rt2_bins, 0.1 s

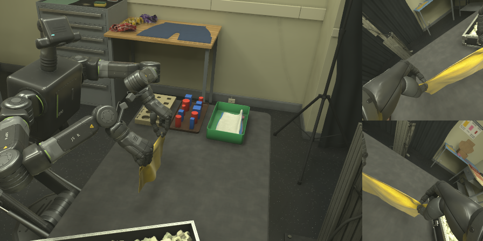R 540 -243 202, 4 12 -99, 100 -1 4, 0, tips 16 35 123, 17 49 123, 7 45 63, -10 43 56, -22 42 51. L 538 -46 200, 3 -12 -99, -100 1 -4, 0, tips 16 -39 123, 17 -54 124, 7 -45 63, -10 -43 56, -22 -42 51. Base. Camera 864 -1122 932, -19 84 -51, 97 25 4

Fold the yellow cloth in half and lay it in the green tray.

0 134 130 129 128 127 128 255 128 128 128 128 128 128 128 128 128 128 128 128 128 128 128 134 130 129 128 128 128 255 128 128 128 128 128 128 128 128 128 128 128 128 128 128 128 128 128 128
